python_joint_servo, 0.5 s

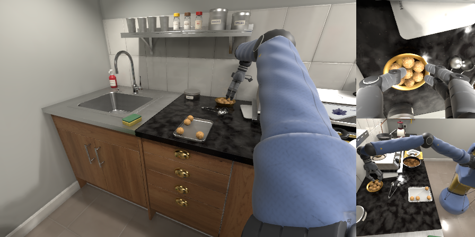R joints -42 128 -19 38 -38 83 -17, 640 -1055 78, 16 22 -96, -33 93 16, 44, tips 0 -34 176, 15 32 178, -15 33 178. Torso joints 415. Base. Head -43 26. Camera 122 -72 422, 66 -61 -44, -68 -73 0
arm.servo_j([-0.733, 2.228, -0.338, 0.666, -0.656, 1.449, -0.301])
arm.gripper.move(0.044)
arm.move_thumb(0.000, -0.034, 0.176)
arm.move_index(0.015, 0.032, 0.178)
arm.move_middle(-0.015, 0.033, 0.178)
torso.move(0.415)
base.move(0.000, 0.000, 0.000)
head.move(-0.751, 0.449)

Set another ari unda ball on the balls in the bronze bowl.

arm.servo_j([-0.448, 2.205, -0.199, 0.998, -1.060, 1.136, -0.586])
arm.move_index(0.015, 0.033, 0.178)
torso.move(0.414)
head.move(-0.749, 0.451)
